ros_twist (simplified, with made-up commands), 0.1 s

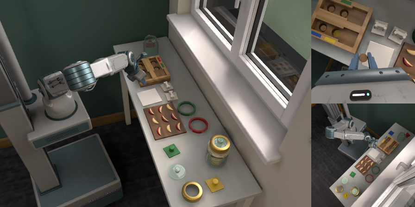R 490 -57 75, 41 14 -90, 32 -95 0, 26. Base. Camera 26 -1118 1079, 32 63 -71, 89 -46 -1

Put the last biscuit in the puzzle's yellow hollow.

twist: {linear: {x: 0.089, y: 0.188, z: 0.035}, angular: {x: 0.01, y: 0.02, z: -0.54}}
gripper: {position: 0.023}
cmd_vel: {linear: {x: 0.000, y: 0.000}, angular: {z: 0.00}}
